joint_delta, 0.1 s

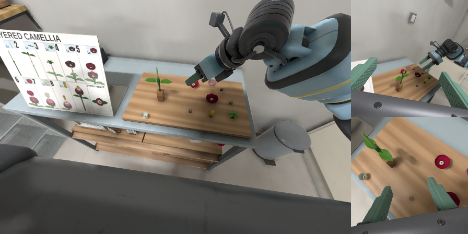R joints 110 29 -64 111 -109 80 27, 539 -18 187, 36 46 -81, 77 -64 -1, 62. L joints 33 55 51 127 -60 69 -15, 396 368 367, 64 -77 -7, -76 -64 7, 110. Torso joints 322. Base. Camera 209 9 448, 53 7 -85, 13 -99 0

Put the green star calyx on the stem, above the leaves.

R479554498563458522592500
